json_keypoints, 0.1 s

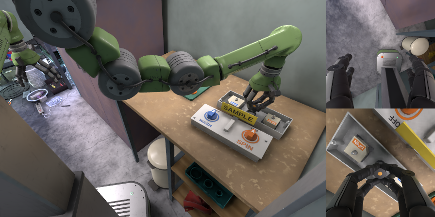R 147 -733 55, 0 0 -100, 16 99 0, 1, tips 20 -8 145, 18 9 145, -18 5 144, -18 -7 144. L 430 160 107, 0 0 -100, 0 -100 0, 126, tips 18 74 147, 18 -74 147, -18 -74 147, -18 74 147. Base. Camera -286 -339 524, 72 -6 -70, -13 -99 -5
{"right": {"points": [147.6, -733.6, 174.7, 145.6, -743.6, 54.7, 149.0, -722.6, 54.8], "thumb": [19.7, -8.4, 145.4], "index": [18.4, 9.0, 145.4], "middle": [-18.4, 5.5, 144.4], "ring": [-18.4, -7.0, 144.5]}, "left": {"points": [430.2, 159.9, 227.2, 429.9, 86.9, 107.1, 429.9, 233.0, 107.3], "thumb": [18.4, 74.0, 146.6], "index": [18.4, -74.1, 146.5], "middle": [-18.4, -74.1, 146.5], "ring": [-18.4, 74.1, 146.5]}, "base": [0.0, 0.0, 0.000]}

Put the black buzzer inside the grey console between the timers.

{"right": {"points": [147.5, -732.7, 163.5, 145.7, -742.4, 43.5, 148.9, -722.6, 43.5], "thumb": [18.6, 2.9, 140.2], "index": [18.4, -7.9, 137.3], "middle": [-18.4, -8.3, 137.5], "ring": [-18.4, 7.8, 137.3]}, "left": {"points": [430.3, 160.2, 227.0, 430.1, 87.1, 107.0, 430.1, 233.2, 107.1]}, "base": [0.1, 0.0, 0.001]}
